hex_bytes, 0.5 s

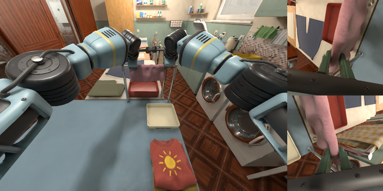R 134 241 591, 0 79 62, 0 -62 79, 19. L -56 243 590, 1 78 63, 0 63 -78, 22. Base. Head 0 39. Camera 1353, 0 63 77, 100 0 0

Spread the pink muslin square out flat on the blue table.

80085C7E7800800800DAA7FF7947ED8047E5808D587FB800800800800
